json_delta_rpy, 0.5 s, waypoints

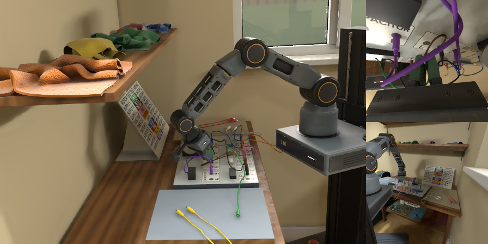R 482 -97 89, -53 -13 -84, 27 -96 -2, 9. Base. Camera 1025 1191 676, -32 -90 -31, -93 35 -6

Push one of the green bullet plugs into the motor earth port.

{"arm": {"position": {"x": -0.4, "y": -1.5, "z": -19.2}, "rotation": {"roll": 0.3, "pitch": -0.1, "yaw": -0.2}, "grip": 0.00}}
